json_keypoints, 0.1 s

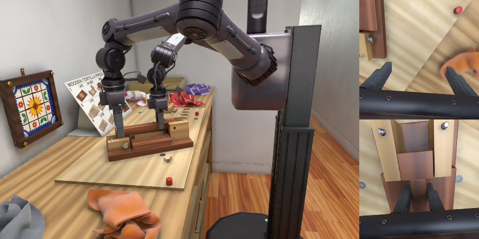R 434 72 920, 1 1 -100, -48 88 0, 27. L 495 335 1008, 0 0 -100, -47 88 0, 100. Base. Camera 166 1038 1279, 18 -93 -32, -98 -17 -4
{"right": {"points": [432.4, 71.5, 1039.5, 444.8, 51.4, 919.5, 422.2, 93.1, 919.6]}, "left": {"points": [494.5, 335.4, 1128.4, 466.8, 388.5, 1008.3, 522.9, 282.1, 1008.5]}, "base": [0.0, 0.0, 0.000]}

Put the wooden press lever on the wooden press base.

{"right": {"points": [431.8, 71.3, 1038.3, 448.2, 43.5, 918.3, 417.5, 100.2, 918.3]}, "left": {"points": [494.2, 335.2, 1128.6, 466.6, 388.4, 1008.6, 522.6, 282.1, 1008.7]}, "base": [0.0, -0.2, 0.000]}
